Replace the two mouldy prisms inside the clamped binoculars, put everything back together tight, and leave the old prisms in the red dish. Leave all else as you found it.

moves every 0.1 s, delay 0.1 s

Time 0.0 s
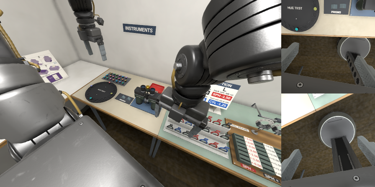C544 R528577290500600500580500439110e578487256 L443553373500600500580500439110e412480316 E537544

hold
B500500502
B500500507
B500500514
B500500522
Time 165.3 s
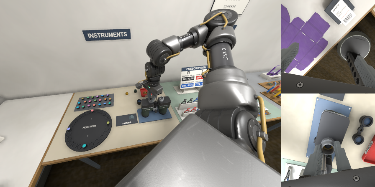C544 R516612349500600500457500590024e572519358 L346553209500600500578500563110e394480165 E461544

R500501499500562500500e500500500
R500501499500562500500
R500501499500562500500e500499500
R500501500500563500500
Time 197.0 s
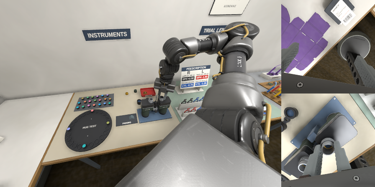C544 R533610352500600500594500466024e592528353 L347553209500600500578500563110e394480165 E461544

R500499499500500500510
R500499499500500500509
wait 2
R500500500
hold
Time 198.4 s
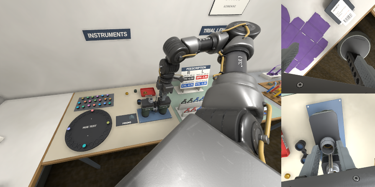C544 R533609352500600500501500400033e593527353 L347553209500600500578500563110e394480165 E461544

R500494500500564500500e501495498
R500497499500563500500e500498499
R500499500500564500500
R500500500500565500500
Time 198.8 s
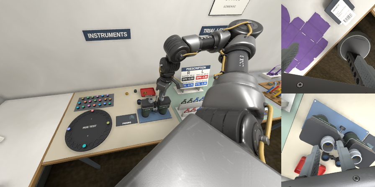C544 R533608352500600500423500436033e593526352 L347553209500600500578500563110e394480165 E461544

R500501500500565500500e499499500
R500500500500563500500
R500500500499563500500e499497499
R500500500499565500500
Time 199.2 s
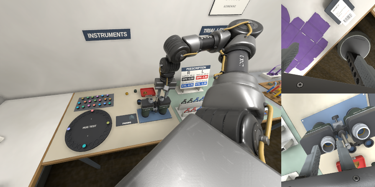C544 R533608352500600500402499521033e593526352 L347553209500600500578500563110e394480165 E461544

R500502500500564500500
R500506500500564500500e498502501
R500507500500564500500e498500501
R500503500500563500500e499499500
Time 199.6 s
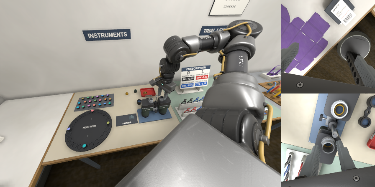C544 R533610352500600500455500589033e592526352 L347553209500600500578500563110e394480165 E461544

R500501499499563500500
R500501499499563500500
R501502500500552500500e499499500
R501502501500532500500
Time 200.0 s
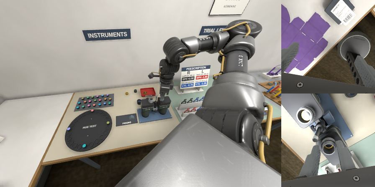C544 R533610352500600500541500591033e592526353 L347553209500600500578500563110e394480165 E461544

R500501500500514500467
hold
hold
hold
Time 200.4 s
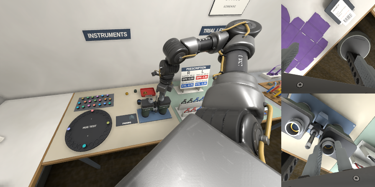C544 R533611352500600500558500582024e592526352 L347553209500600500578500563110e394480165 E461544

R500499500500487500500
R500499500500465500500
R500498500500448500500
R500498499500442500500e500497499
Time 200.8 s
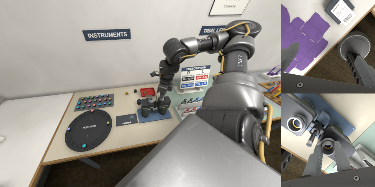C544 R534611352500600500530500595024e592527353 L347553209500600500578500563110e394480165 E461544

R500498499500441500500
R500498499500441500500
R500498499500441500500
R500498499500441500500e500499500
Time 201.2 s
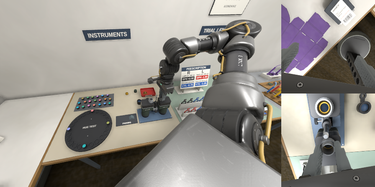C544 R534611352500600500451500587024e592527353 L347553209500600500578500563110e394480165 E461544

R500497499500440500500
R500497499500441500500
R500497499500441500500e501498499
R500497499500440501500
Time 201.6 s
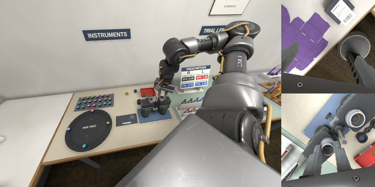C544 R534611352500600500402500522024e592527353 L347553209500600500578500563110e394480165 E461544

R500497499500441500500
R500497499500441500500e501500500
R500497499500441501500
R500497499500441500500e501499500
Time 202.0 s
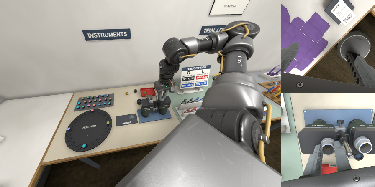C544 R533610352500600500418500443024e592527353 L347553209500600500578500563110e394480165 E461544

R500496499500441500500
R500496499500440500500e501499500
R500496499500441501500e501498498
R500496499500441500500e501497499
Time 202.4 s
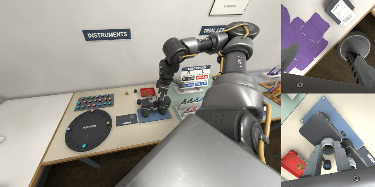C544 R533611352500600500486500401024e592527353 L347553209500600500578500563110e394480165 E461544

R500496499500440500500e501498499
R500496499500440500500e501498499
R500496500500441500500e501500500
R501496499500440500500e501499499
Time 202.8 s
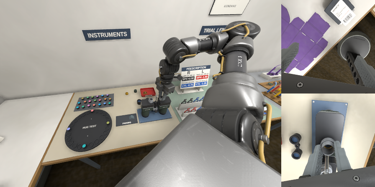C544 R533610352500600500563500423024e592527353 L347553209500600500578500563110e394480165 E461544

R501500499500453500500
R500500500500475500500
hold
R500500500500499500500
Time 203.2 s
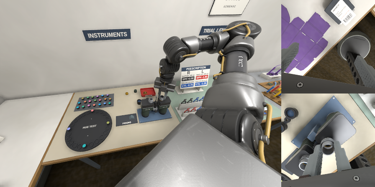C544 R533609352500600500594500466024e592527353 L347553209500600500578500563110e394480165 E461544

hold
hold
R500492500
R500484501
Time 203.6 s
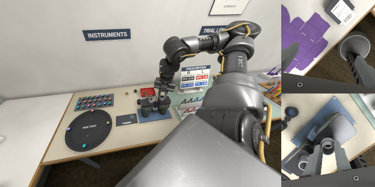C544 R533609352500600500594500466024e593527353 L347553209500600500578500563110e394480165 E461544

R500479500
R500479501500502500500
R500487506500513500500
R500497515500525500500
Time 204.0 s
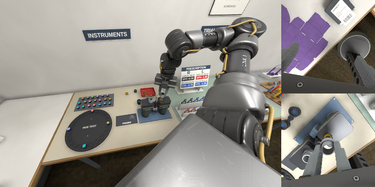C544 R533601353499600500593501464024e594524351 L347553209500600500578500563110e394480165 E461544

R501514526499531500500e497506504
R501527534500531500500
R501538538500530500500
R500544537501527500500
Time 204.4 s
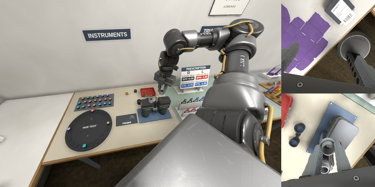C544 R534608363500600499570500429024e591528354 L347553209500600500578500563110e394480165 E461544

R500548533501525500500
R500550529501523500500
R501552524501522500500e490527511
R500552519501521500500e493533510
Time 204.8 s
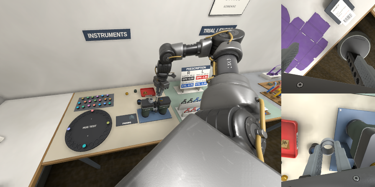C544 R534627376500600499542499409024e586537359 L347553209500600500578500563110e394480165 E461544

R500548512501519500500e494534508
R500540506501515501500e495528505
R500530502501509501500e497519503
R500519500e499513501
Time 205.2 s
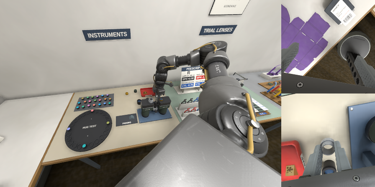C544 R534645380500600500519500402024e584549361 L346553209500600500578500563110e394480165 E461544

R499509500
R500503499500500500500
hold
hold
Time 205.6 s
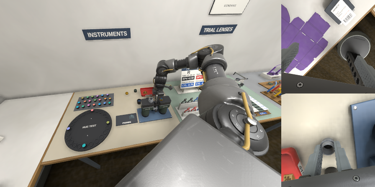C544 R534648381500600500517500401024e584549361 L347552209500600500578500563110e394480165 E461544

hold
R500500500500500500516
hold
hold
hold
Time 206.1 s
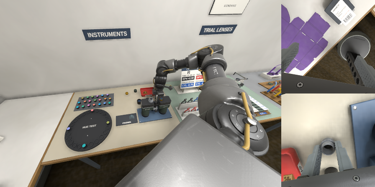C544 R534648381500600500517500401040e584550361 L347552209500600500578500563110e394480165 E461544

hold
R500499500
hold
hold
hold
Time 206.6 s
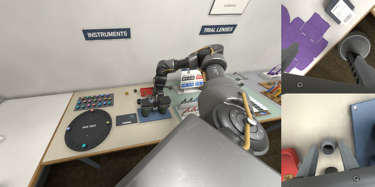C544 R534648381500600500517500401040e584549361 L347552209500600500578500563110e394480165 E461544

R500490500
R500479499500500500530
R500464497
R501454495
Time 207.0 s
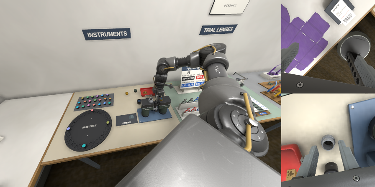C544 R534640380500600500517500401042e586547360 L347552209500600500578500563110e394480165 E461544

R502447491e512477492
R503445487e511472491
R503446483e509470490
R504448479e508471489
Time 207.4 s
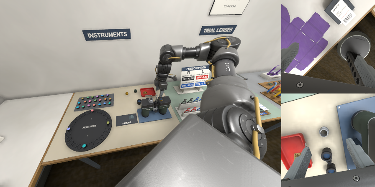C544 R535619376499600501517501401070e591537356 L347553209500600500578500563110e394480165 E461544

R505450476e509466486
R506452473e509463483
R506459470e509466482
R506471468e509475484
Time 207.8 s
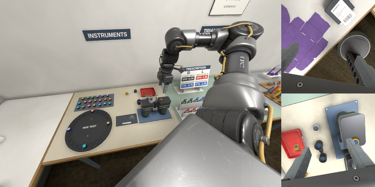C544 R537600365499600501517501401070e595524350 L347553209500600500578500562110e394480165 E461544

R506491471e508490490
R505511475
R504532482
R502544488
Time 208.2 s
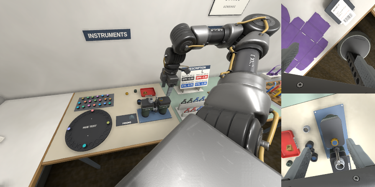C544 R539603355500600501517501401070e598524348 L347553209500600500578500563110e394480165 E461544

R502546494
R501539497
R500528498
R499517499
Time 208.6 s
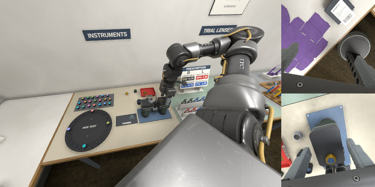C544 R539619353500600500517500401070e597532352 L347553209500600500578500563110e394480165 E461544

R500508500
R500503500
R500501500e500503500
Re500502500
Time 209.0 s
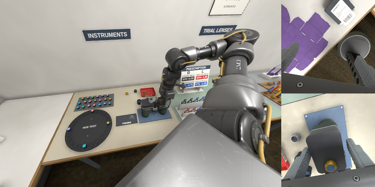C544 R539621353500600500517500401070e596533352 L347553209500600500578500563110e394480165 E461544

hold
R500500500500500500460
R500500500500500500460
R500500500500500500460
hold
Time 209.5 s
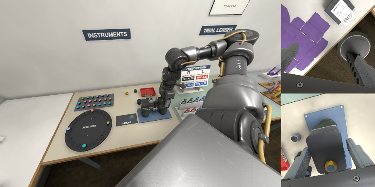C544 R539621353500600500517500401063e596533352 L346553209500600500578500563110e394480165 E461544

R500500500500500500460
R500500500500500500490
R500500500500500500490
R500500500500500500490
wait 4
R500493500
R500485500
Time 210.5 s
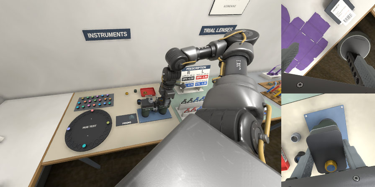C544 R539620353500600500517500401053e597533352 L347553209500600500578500563110e394480165 E461544

R500475499
R499466499
R496456500
R489450502
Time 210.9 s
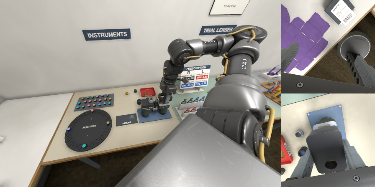C544 R538607353499600500517500401053e598528350 L346553209500600500578500563110e394480165 E461544

R477456503
R465469504e465462504
R453486505
R446501506
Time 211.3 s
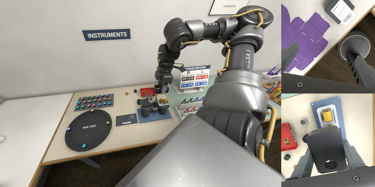C544 R525594355500600500517500401053e585514351 L347553209500600500578500563110e394480165 E461544

R445515506
R447523507
R450528507
R451531506
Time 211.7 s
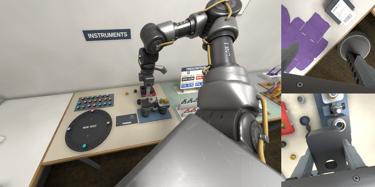C544 R504602357500600500517500401053e562513358 L347553209500600500578500563110e394480165 E461544

R452534505e446513511
R454536505
R456538505
R458540505
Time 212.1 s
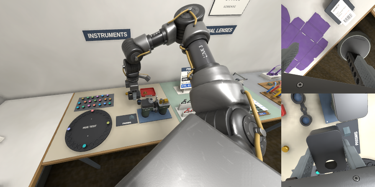C544 R485616359500600500517500401053e540520362 L347553209500600500578500563110e394481165 E461544

R460542506
R463544505
R465546505
R469547504
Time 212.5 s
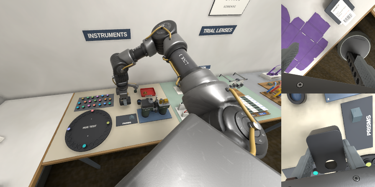C544 R469633361500600500517500401053e522532362 L347553209500600500578500563110e394480165 E461544

R477544504
R486539503
R494529502
R499519501e499519502
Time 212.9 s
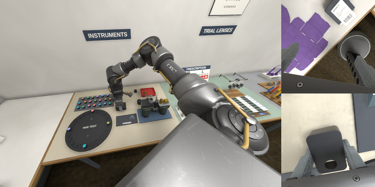C544 R462649362500600500517500401053e513544361 L347553209500600500578500563110e394480165 E461544

R501509501500500500500
hold
hold
hold
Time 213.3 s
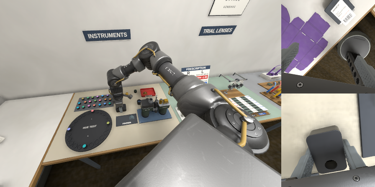C544 R462652362500600500517500401053e513548362 L347553209500600500578500562110e394481165 E461544

R500501500500500500517
hold
hold
hold
hold
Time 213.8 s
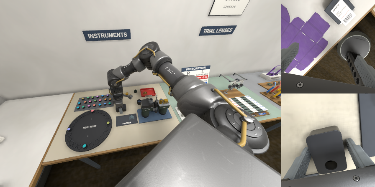C544 R462652362500600500517500401070e513548362 L347553209500600500578500563110e394481165 E461544

hold
R500489500
R501478500
R505466499
R512459498500500500466
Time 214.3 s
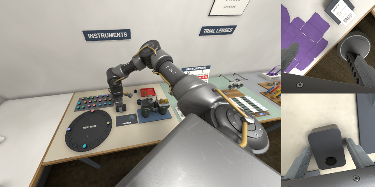C544 R462646362500600500517500401070e515543362 L347553209500600500578500563110e394481165 E461544

R523456498
R533457497
R541459497
R544462496
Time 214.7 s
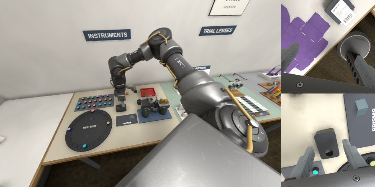C544 R472629361499600500517501401041e530531364 L347553209500600500578500563110e394481165 E461544

R546464495
R548467495e549477495
R549469495
R551470495
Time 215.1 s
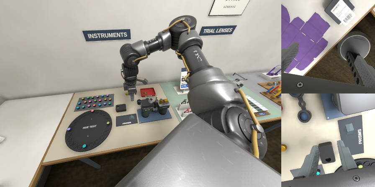C544 R491614359499600500517501401036e551521362 L347553209500600500578500563110e394481165 E461544

R551473495
R553476495
R555479495
R555483494e555498480
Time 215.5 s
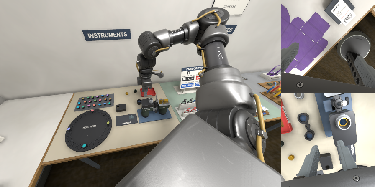C544 R511604357499600500517500401036e574519358 L346553209500600500578500563110e394480165 E461544

R556489494e555503478
R555497494e553514479
R549512495e545526485
R538526496e533528490
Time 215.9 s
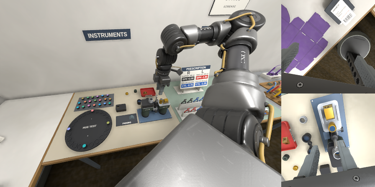C544 R533600355499600500517500401036e596524350 L346553209500600500578500563110e394480165 E461544

R524534498e518524496
R511535499e506522502
R503528500e499517505
R501518500
